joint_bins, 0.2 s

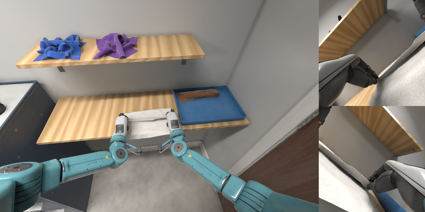R joints 21 9 -43 66 -89 -38 114, 584 -111 22, 77 0 -64, 64 0 77, 0, tips 13 45 123, 22 49 125, 2 49 126. L joints 48 19 -98 66 -51 -65 127, 587 110 23, 77 -1 -64, -64 1 -77, 0, tips 12 -43 124, 22 -46 124, 5 -50 127. Torso joints 377. Base. Camera 124 -9 612, 67 -8 -74, -12 -99 0

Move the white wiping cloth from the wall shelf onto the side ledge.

128 128 128 128 128 128 128 0 128 128 128 128 128 128 128 128 128 128 128 128 129 128 128 127 0 128 128 128 128 128 128 128 128 128 128 128 128 128
